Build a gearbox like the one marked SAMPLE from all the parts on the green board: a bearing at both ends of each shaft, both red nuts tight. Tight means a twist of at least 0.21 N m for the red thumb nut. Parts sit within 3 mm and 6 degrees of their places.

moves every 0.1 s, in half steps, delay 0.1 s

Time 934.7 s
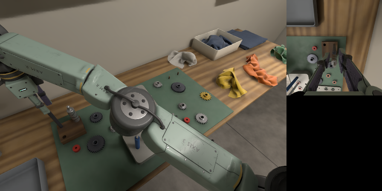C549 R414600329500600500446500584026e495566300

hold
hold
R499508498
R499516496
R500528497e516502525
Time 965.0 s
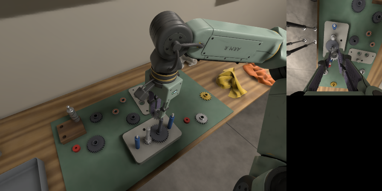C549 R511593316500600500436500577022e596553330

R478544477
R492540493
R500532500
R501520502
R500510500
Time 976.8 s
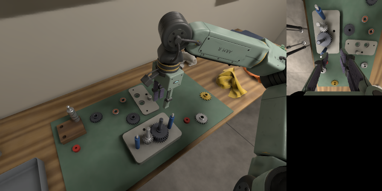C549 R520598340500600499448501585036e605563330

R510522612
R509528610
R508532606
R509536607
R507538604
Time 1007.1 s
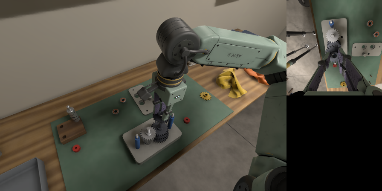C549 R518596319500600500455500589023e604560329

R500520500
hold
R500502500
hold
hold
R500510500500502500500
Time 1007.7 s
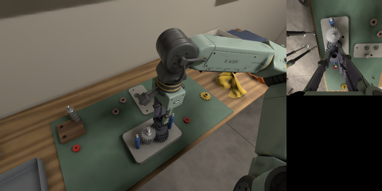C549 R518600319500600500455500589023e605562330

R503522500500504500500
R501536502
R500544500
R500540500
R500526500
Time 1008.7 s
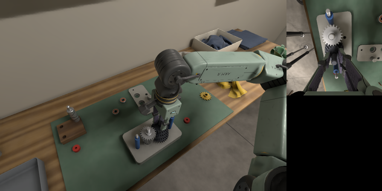C549 R518612319501600500456500590023e606567331

hold
R500500500500502500514
R500500500500502500508
hold
hold
R500494500
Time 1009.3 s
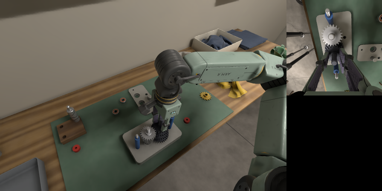C549 R518612319500600500457500590031e606567331

R500486500
R500468500
R500446500
R488434501500498500493
R466436505
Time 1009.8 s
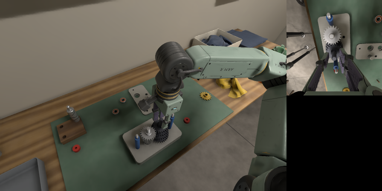C549 R518604319500600500457500590031e605562330

R439450512500498500500
R414460518500496500500
R401472521500496500500
R395480523500496500500
R393488524501496502500
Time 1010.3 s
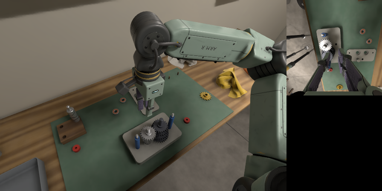C549 R499593323501600499455501589024e583554334

R391492523501496502500
R391496523501496502500
R391500523501496502500
R392504522502496503500
R391506523502496503500
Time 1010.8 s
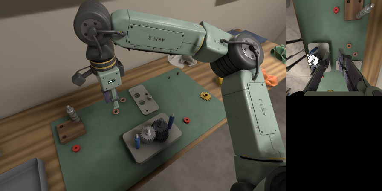C549 R471591329501600499451501587024e555554334

R391508523503496500500
R392512522503496500500
R392518522501494502500
R392522525502494503500
R401530524502496503500
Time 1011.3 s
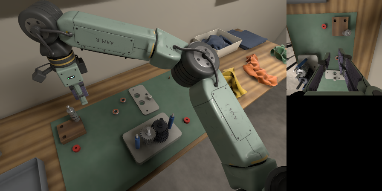C549 R443593334501600499448502585024e526558326

R417536519
R442540513
R473538507
R494530505
R500518503
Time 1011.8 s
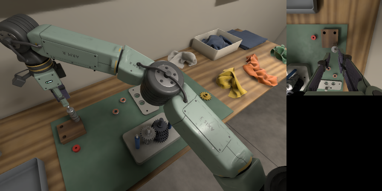C549 R428602337500600499447501584024e513564320

R498508501
hold
hold
hold
R499506498
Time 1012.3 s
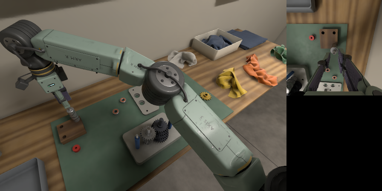C549 R428603337500600500447500585024e514565320

R498514497
R499526498
R500532500
R500530500
R500522500500500500492
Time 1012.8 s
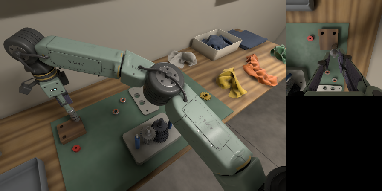C549 R427610337500600500447500584024e515567322

R500512500
R500506500
R500504500
hold
R500500500
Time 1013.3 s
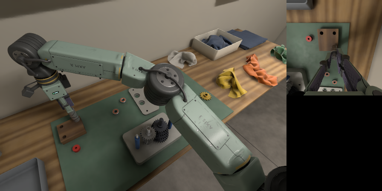C549 R427612337500600500447500585016e515568323

R500500500500500500484
hold
R500500500
hold
hold
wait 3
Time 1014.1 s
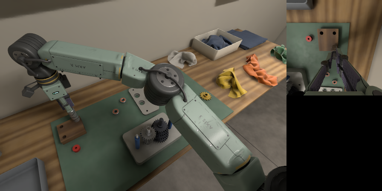C549 R427612337500600500447500584010e515568323

hold
hold
R500496500
R500484500
R500470500
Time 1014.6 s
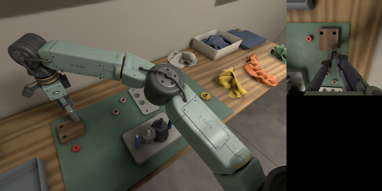C549 R427611337500600500447500585010e515568323

R504454499
R515446497
R541448492
R572456487
R597466483
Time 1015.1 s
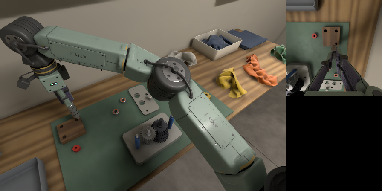C549 R435599335499600501447499585010e522561325

R610472481
R615480480
R616484479
R616490479
R618492478
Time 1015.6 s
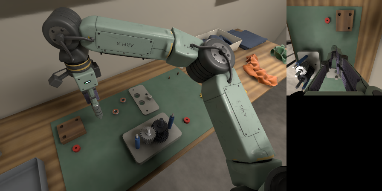C549 R464594331499600501447499585010e552555334

R616496479
R615500480
R616508479
R610514481
R594524483
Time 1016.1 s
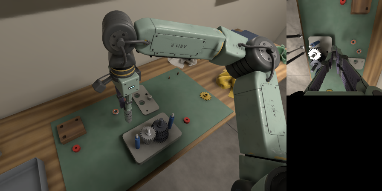C549 R494596326499600501447499585010e582556335

R568532487
R538534492e539514496
R515526497
R503514500
hold
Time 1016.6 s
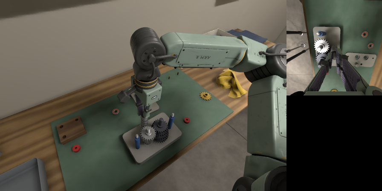C549 R503603324500600500447500584010e591560334

R500500500
hold
hold
R500502500
R500506500
R500508500
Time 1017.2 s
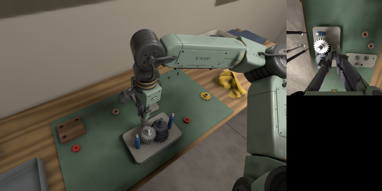C549 R503603324500600500447500585010e591560335

R500508500
R502508499
R502508499
R501510502
R501510502
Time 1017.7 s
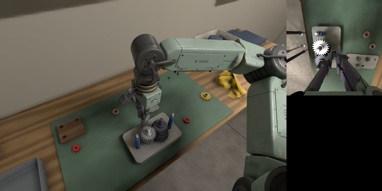C549 R503606324500600500447500584010e592562335

R500510500
R500508500
R500508500
R500508500
R500508500
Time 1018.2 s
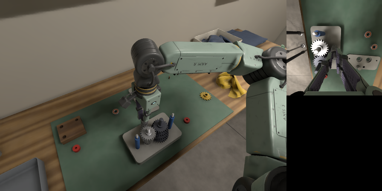C549 R503609324500600500447500585010e592563336

R500508500
hold
hold
hold
R500500500500500500514
R500500500500500500509
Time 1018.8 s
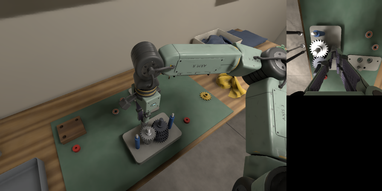C549 R503610324500600500447500585010e592563336

hold
hold
hold
hold
R500494500
R500486500
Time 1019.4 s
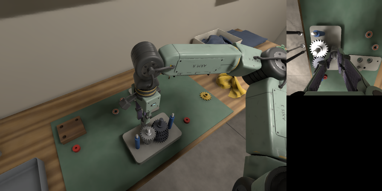C549 R503610324500600500447500585019e592563336

R501470504500506500500
R501456512500518500500
R501456524500530500500
R500470537500536500500
R500486547500538500540
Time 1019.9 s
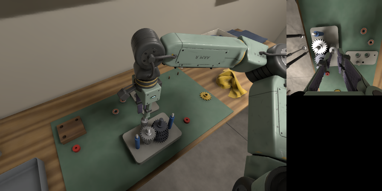C549 R503601327500600500460500592019e592558333

R500498550500538500540
R500504547500538500540
R500508544502536499540
R499510543502536499540e494516509
R498512541500538500540e493526515
